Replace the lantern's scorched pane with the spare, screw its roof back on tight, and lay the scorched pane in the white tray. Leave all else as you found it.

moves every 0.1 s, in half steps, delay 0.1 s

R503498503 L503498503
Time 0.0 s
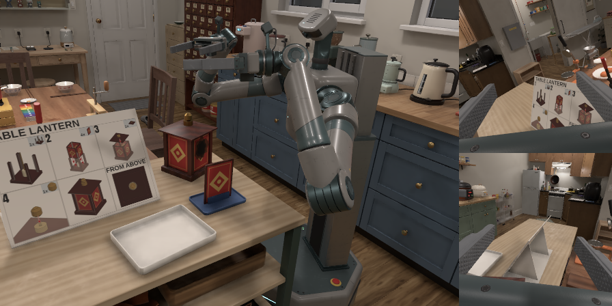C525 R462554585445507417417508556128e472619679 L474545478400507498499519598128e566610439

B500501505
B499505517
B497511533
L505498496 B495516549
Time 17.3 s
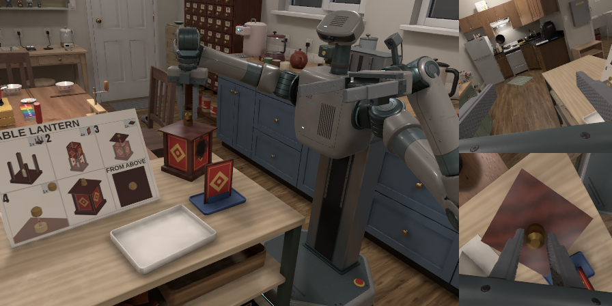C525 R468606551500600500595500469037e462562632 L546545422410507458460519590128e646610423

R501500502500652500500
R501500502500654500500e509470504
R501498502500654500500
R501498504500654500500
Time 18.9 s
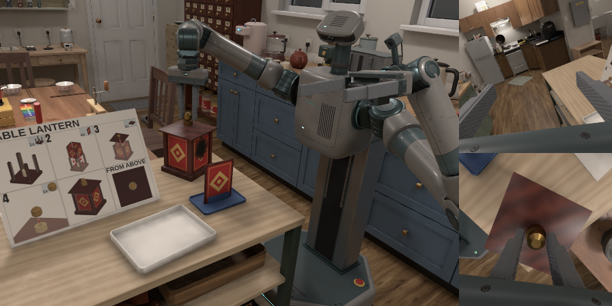C525 R468607551500600500412500547037e470542636 L546545422410507458460519590128e645610423

R501498504500654500500e522460496
R501498504498654501500
R501498504499654502500
R501498502501654502500
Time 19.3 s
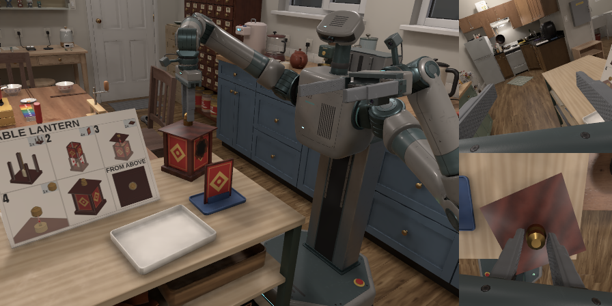C525 R468607551500600500475500597037e473536636 L546545422410507458460519590128e645610423

R501498502500654500500e528456488
R501498502500654500500
R501498502498654501500
R501498502500648500500
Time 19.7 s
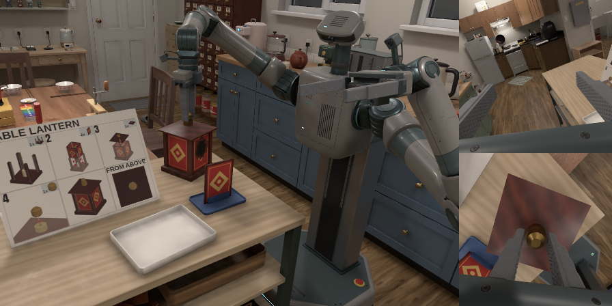C525 R468607550500600500563500578037e478529635 L546545422410507458460519590128e645610423

R501498504500608500500
R499498504500556500485
R501498502500480500500
R501498502500418500500e482524501
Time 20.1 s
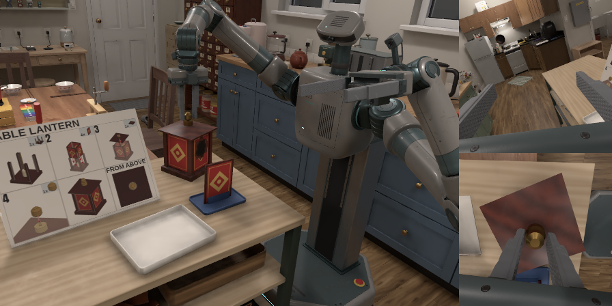C525 R467607551500600500590500543027e480526634 L546545422410507458460519590128e645610423

R503498503500374500500
R501498504500354500492
R501498502500348500500
R501498502500346500500e471544500
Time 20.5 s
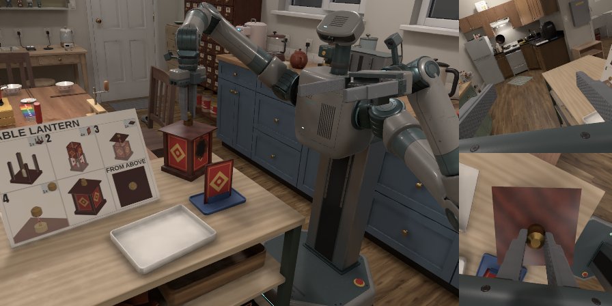C525 R467607551500600500548500588027e476532635 L546545422410507458460519590128e645610423

R501498502500346500500
R501498502500346500500
R501498502500346500500
R501498502500346500500e478540496
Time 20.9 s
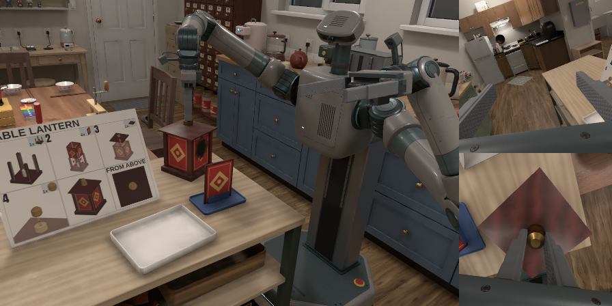C525 R467607551499600500467500595027e472539636 L546545422410507458460519590128e646610423

R502498501502346499500
R502498501502346499500
R502498501502346499500e481536491
R502498501502344499500
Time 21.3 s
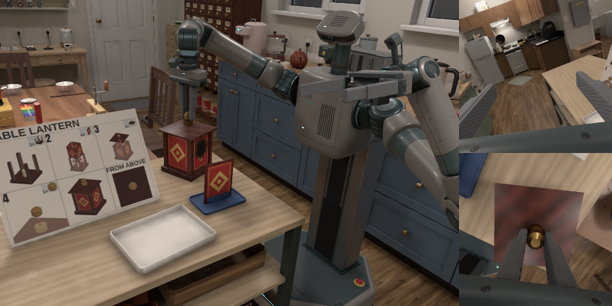C525 R467607551499600500405499530027e469544636 L546545422410507458460519590128e645610423

R502498501500344500500
R502498501500346500500e485534492
R502498501500346500500
R502498501502346499500
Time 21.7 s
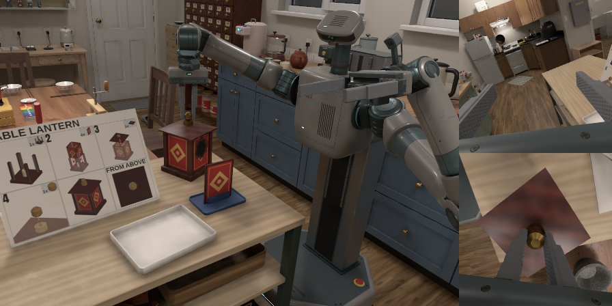C525 R467607551499600500409499459027e466550635 L546545422410507458460519590128e646610423

R502498501502346499500e487532489
R502498501502346499500
R502498501501346498500
R504498501502344499500e488530489
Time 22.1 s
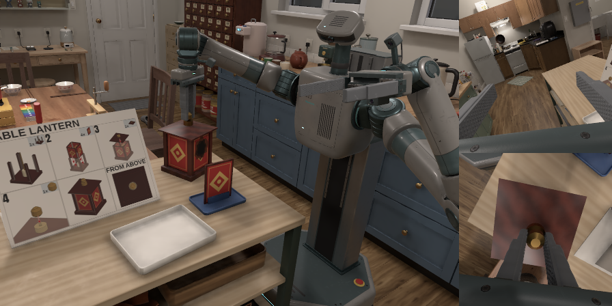C525 R467607551499600500469500405027e464555634 L546545422410507458460519590128e646610423

R505498503502344499500
R505498503502346499500e491524490
R503498503502346499500
R503498503502346499500
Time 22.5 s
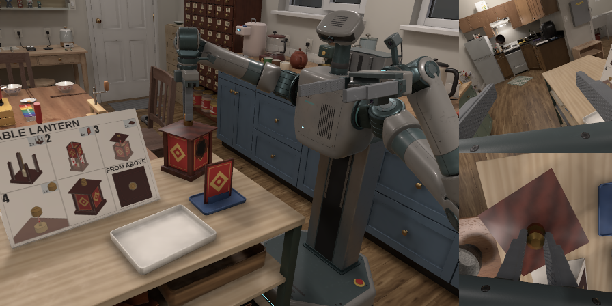C525 R467607550499600500549500413027e463559633 L546545422410507458460519590128e646610423

R503498503502346499500e492526488
R503498503502352499500
R503498503500390500500
hold
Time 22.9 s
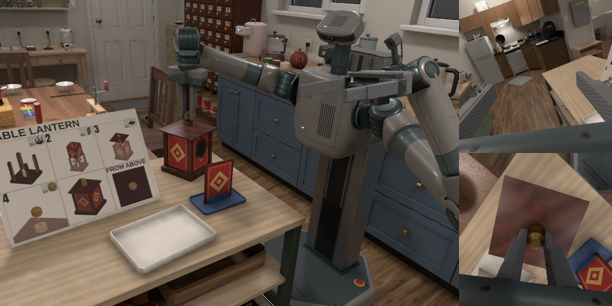C525 R467607551500600500597500476027e462563632 L546545422410507458460519590128e646610423

hold
hold
hold
hold
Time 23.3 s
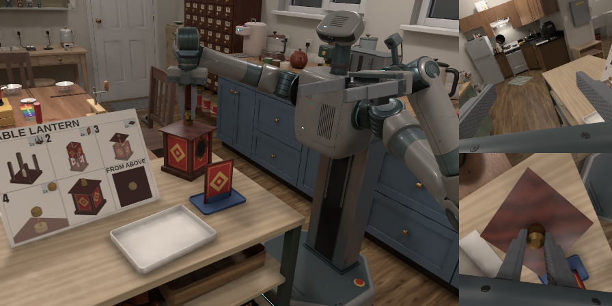C525 R467607551500600500600500494027e461564632 L546545422410507458460519590128e646610423

R503498503500546500510
R503498503500592500500e504482501
R502498501500632500500
R501498502500648500500
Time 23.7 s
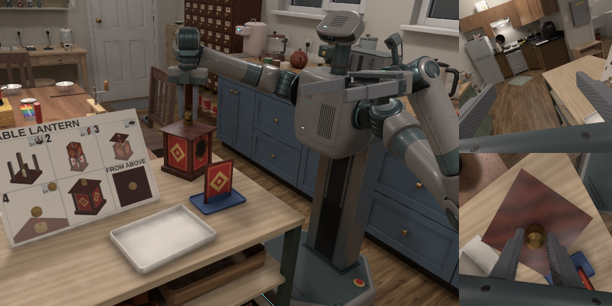C525 R468606551500600500592500460037e462562632 L546545422410507458460519590128e646610423

R501500502500652500500e509472504
R501498502500654500500
R501498502500654500500
R501498504500654500500e510472505
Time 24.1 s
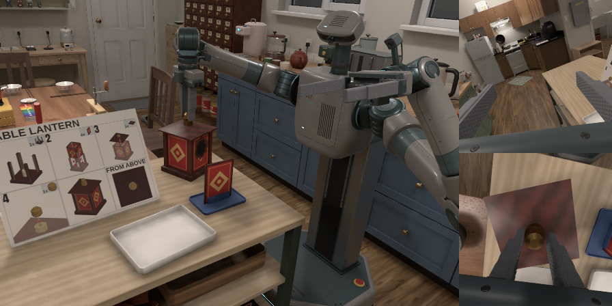C525 R467607551500600500542500409037e463558633 L546545422410507458460519590128e645610423

R501498504498654501500
R501498504498654501500
R501498502498654501500e512470505
R501498502500654500500
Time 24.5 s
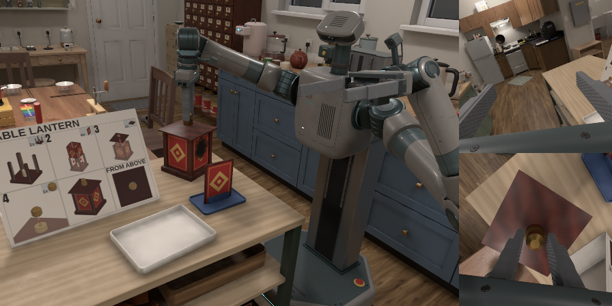C525 R467606551500600500452500412037e465553635 L546545422410507458460519590128e645610423

R501498502500656500500
R501498502500656500500e513468502
R501498504498654501500
R501498504498654501500
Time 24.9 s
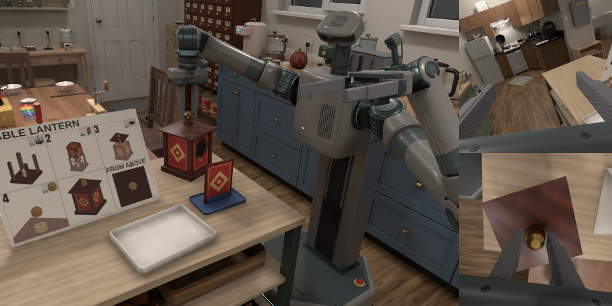C525 R467607551500600500403500476037e467548635 L546545422410507458460519590128e645610423

R501498504498654501500e516466504
R501498502500654500500
R501498502500654500500
R501498502500654500500e520462496
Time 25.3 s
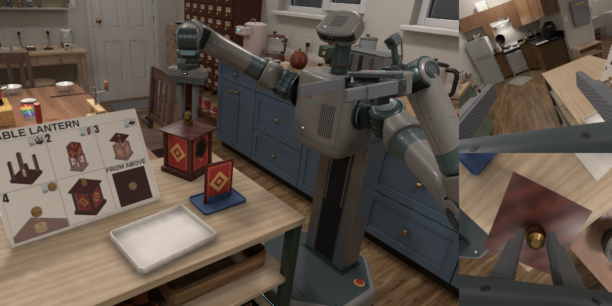C525 R467607551500600500412500547037e470543636 L546545422410507458460519590128e646610423

R501498502500654500500
R501498504501654502500
R501498504501654502500e523458493
R501498502501654502500
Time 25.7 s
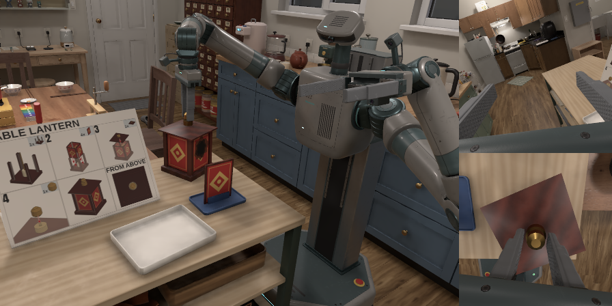C525 R467607551500600500475500597037e473536636 L546545422410507458460519590128e645610423

R501498502498654501500
R501498502498654501500e529456492
R501498504498654501500
R501498504500648500500
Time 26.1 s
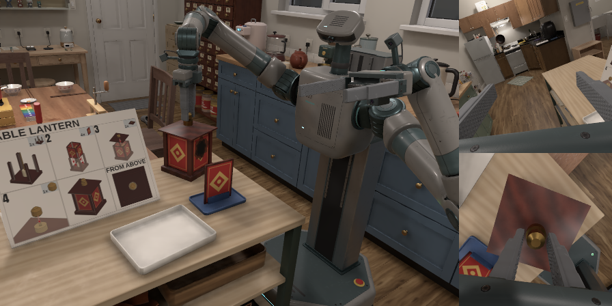C525 R467607551500600500555500584037e478529635 L546545422410507458460519590128e646610423

R501498504500608500500
R501498502500556500485
R501498502500480500500
R501498502500418500500
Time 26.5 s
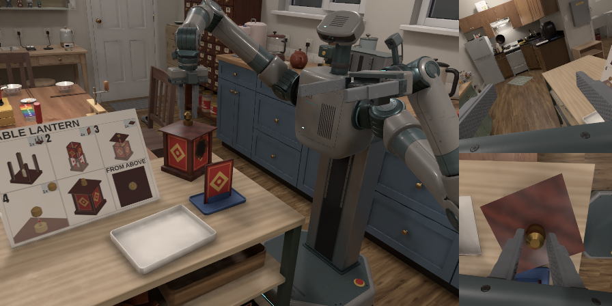C525 R467607551500600500590500543027e480526634 L546545422410507458460519590128e645610423

R502498501500374500500e472538504
R501498504500354500500
R501498502500348500492
R501498502500346500500
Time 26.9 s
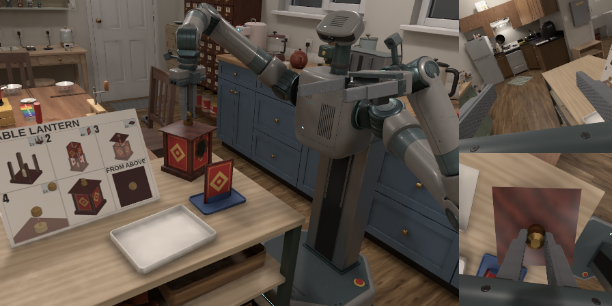C525 R467607551500600500548500588027e476532635 L546545422410507458460519590128e646610423

R501498502500346500500e473544499
R501498502500346500500
R501498502500346500500
R501498502500346500500e478540496
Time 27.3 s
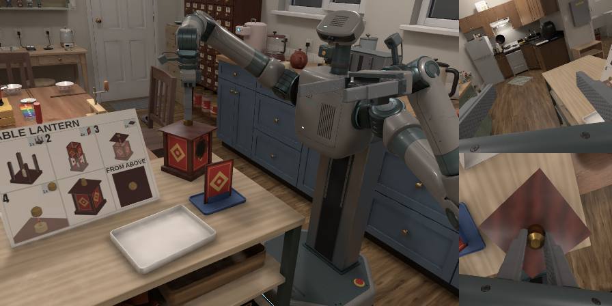C525 R467606551500600500467500595027e472539636 L546545422410507458460519590128e646610423

R502498501500346500500
R502498501500346500500
R502498501502346499500e483534492
R502498501502344499500
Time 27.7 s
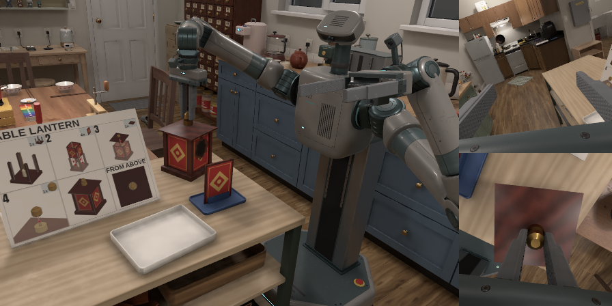C525 R467606551500600500408500540027e469545636 L546545422410507458460519590128e646610423

R502498501502344499500
R502498501500346500500e485534492
R501498502500346500500
R502498501500346500500
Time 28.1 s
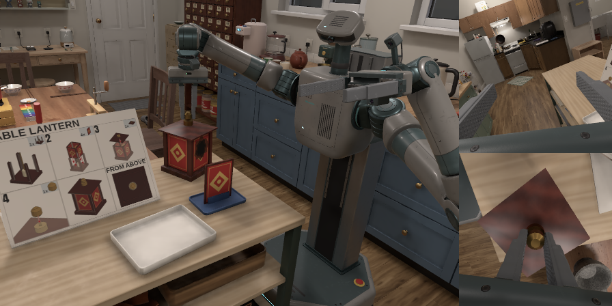C525 R467606551500600500409500459027e466550635 L546545422410507458460519590128e645610423

R502498501500346500500e487532491
R502498501500346500500
R502498501500346500500
R502498501500346500500e488528489
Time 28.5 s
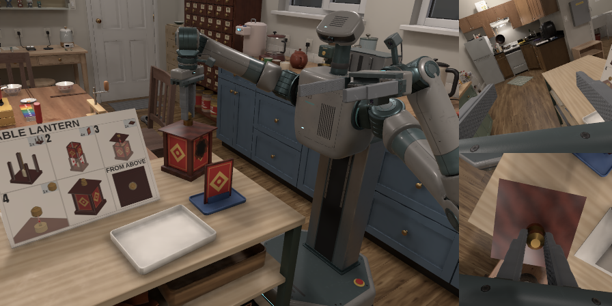C525 R467606551500600500469500405027e464555634 L546545422410507458460519590128e645610423

R502498501500344500500
R502498501500344500500
R503498503500344500500e490528488
R503498503500346500500
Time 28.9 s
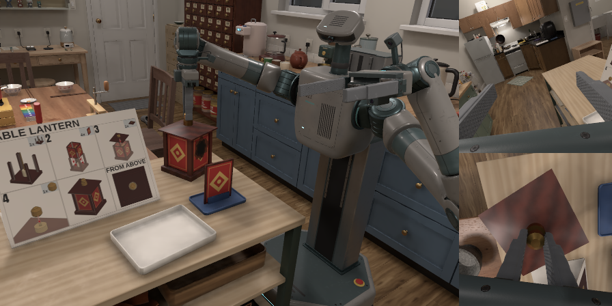C525 R467606551500600500550500413027e463560633 L546545422410507458460519590128e646610423

R503498503500346500500
R503498503500354500500e492526488
R503498503500392500500
R503498503500436500500
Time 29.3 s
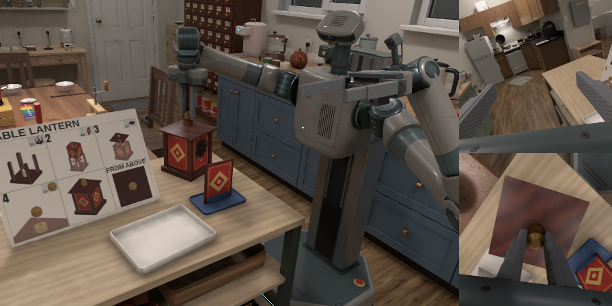C525 R467606551500600500597500476027e462563632 L546545422410507458460519590128e646610423

hold
hold
hold
hold
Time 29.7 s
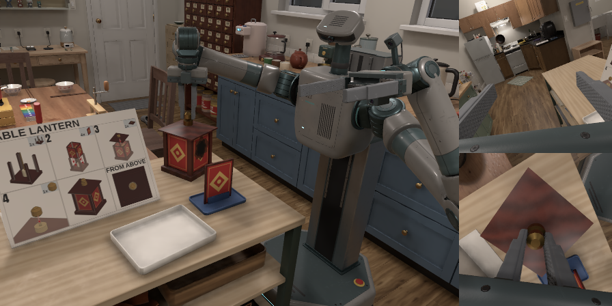C525 R467606551500600500600500495027e461564632 L546545422410507458460519590128e646610423

R503498503500546500510
R503498503500590500500e504484501
R501498502501628502500e513456511
R501498502500642500500e517446510
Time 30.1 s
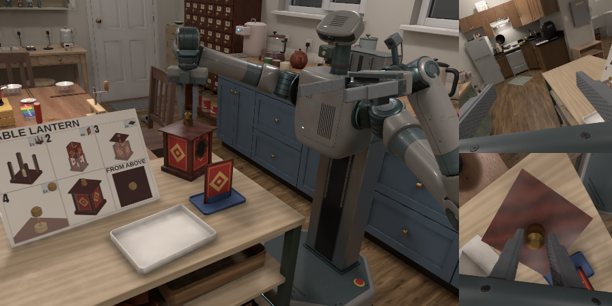C525 R468606551500600500595500470037e462562633 L546545422410507458460519590128e646610423

R501498502500646500500
R501498502500646500500
R501498502498648501500e512468505
R499500502498648501500
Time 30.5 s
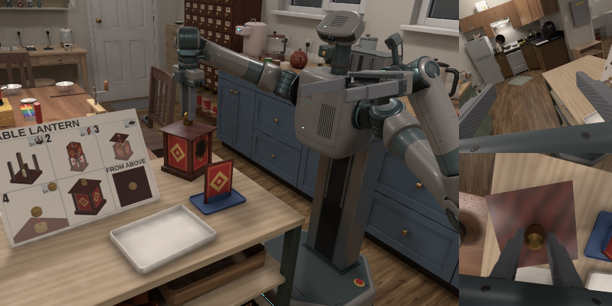C525 R467606551500600501546501411037e464555634 L546545422410507458460519590128e646610423

R501498504498648501500
R501498504500648500500e511470503
R501498504500648500500
R501498502500648500500
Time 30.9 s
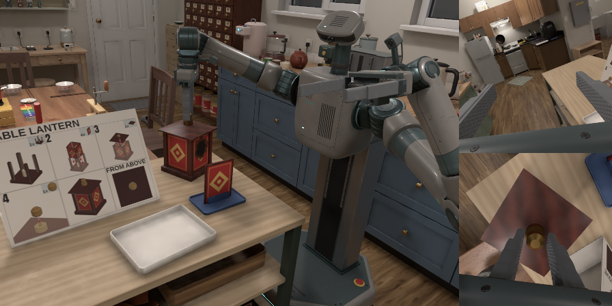C525 R467606551500600501469500405037e466550635 L546545422410507458460519590128e646610423

R501498502498646501500e515468502
R501498502498646501500
R501498502498644501500
R503498503498644501500
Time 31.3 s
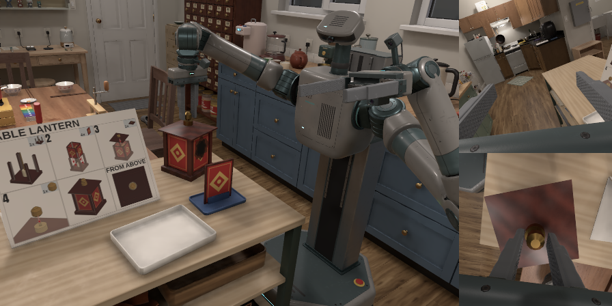C525 R467606551500600500411500455037e469545636 L546545422410507458460519590128e645610423

R501498502498644501500
R501498502500646500500
R501498502500646500500
R501498502500646500500
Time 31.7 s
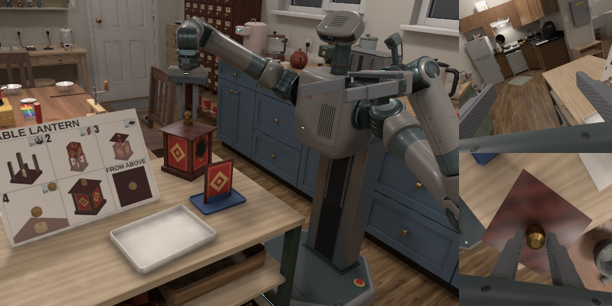C525 R467606551500600500405500531037e471541636 L546545422410507458460519590128e645610423

R501498504501648502500e520462496
R501498504500648500500
R501498504500648500500
R501498502498642501500e525460493
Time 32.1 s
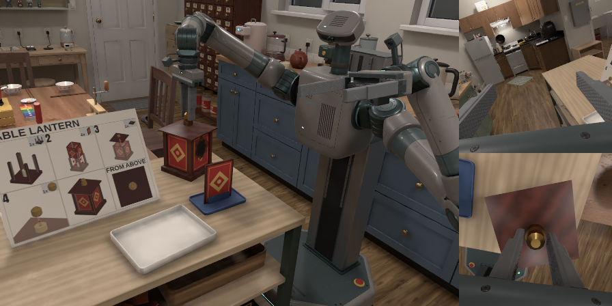C525 R467606551500600500465500594037e474535636 L546545422410507458460519590128e646610423

R501498502499608502500
R501498502501560502485
R501498504500486500500
R501498502500422500500
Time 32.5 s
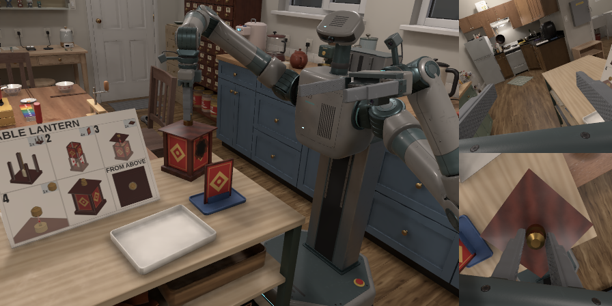C525 R467606551500600500507500600027e476531635 L546545422410507458460519590128e645610423

R501498502500376500500
R501498502500356500492e475542499
R501498502500348500500
R501498502500346500500
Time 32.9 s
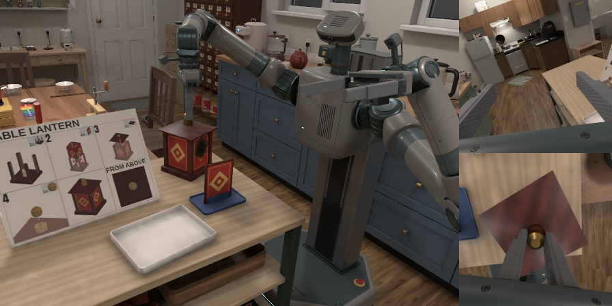C525 R467606551500600500450500586027e473537636 L546545422410507458460519590128e645610423

R502498501502346499500e478538496
R502498501502346499500
R502498501502346499500
R502498501500344500500e481536493
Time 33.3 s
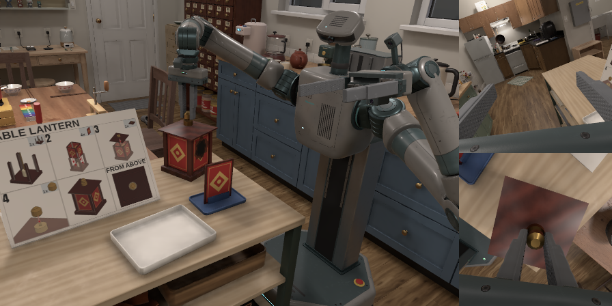C525 R467606551500600500401500511027e469543636 L546545422410507458460519590128e645610423

R502498501500344500500
R502498501500344500500
R502498501500346500500e485534492
R502498501500346500500
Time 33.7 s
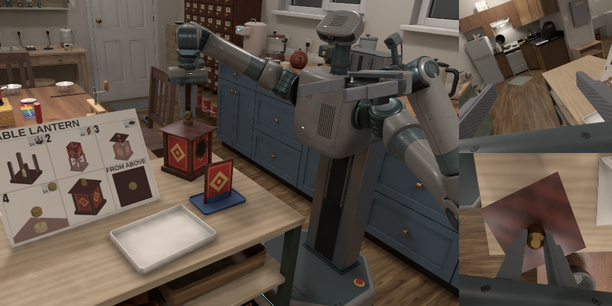C525 R467606551500600500425500433027e467549635 L546545422410507458460519590128e646610423

R502498501500346500500
R502498501500344500500e487532491
R503498503502344499500
R503498503502344499500
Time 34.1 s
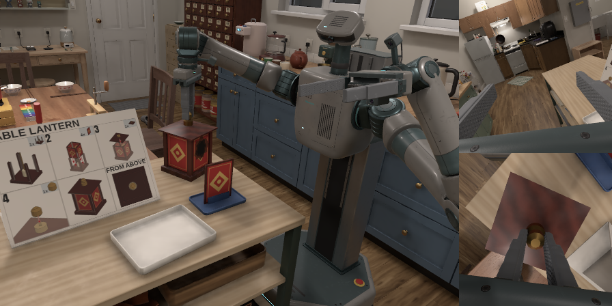C525 R467606551500600500489500401027e465554635 L546545422410507458460519590128e646610423

R503498503502346499500e488530489
R503498503500346500500
R503498503500346500500e491526490
R502498501500350500500
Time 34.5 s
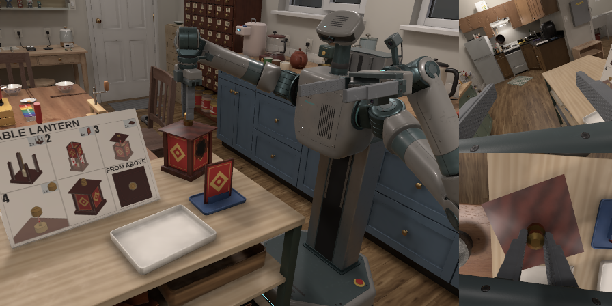C525 R467606551500600500566500425027e463559634 L546545422410507458460519590128e646610423

R503494503502386499500
R503490503502432499500
R503482503
R501478504
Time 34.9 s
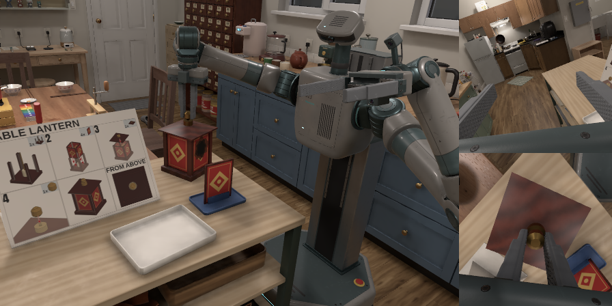C525 R467605551500600500597500475027e462561632 L546545422410507458460519590128e646610423

R501480502
hold
hold
R501496502
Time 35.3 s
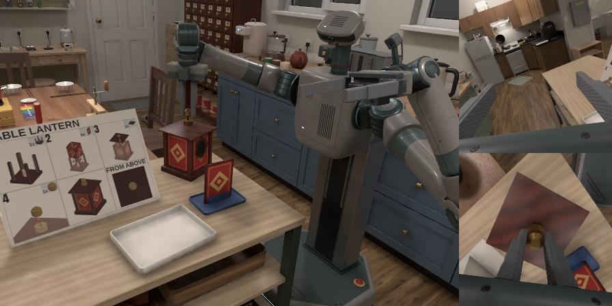C525 R467603551500600501597500476027e463560632 L546545422410507458460519590128e646610423

hold
hold
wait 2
R504478499
R506462492498504501500
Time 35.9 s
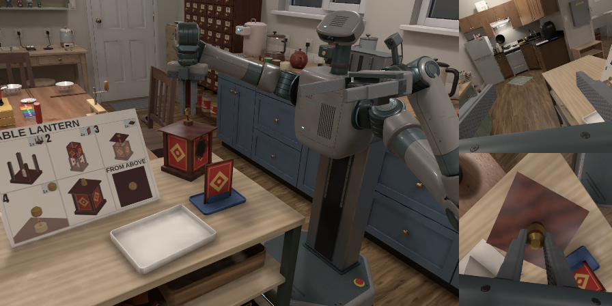C525 R467602551500600501597500476027e463559632 L546545422410507458460519590128e646610423

R519454465498514501500e511464459
R536458436500526500500e514458432
R551468402500536500500e524440404
R560472383500544500500e534432388
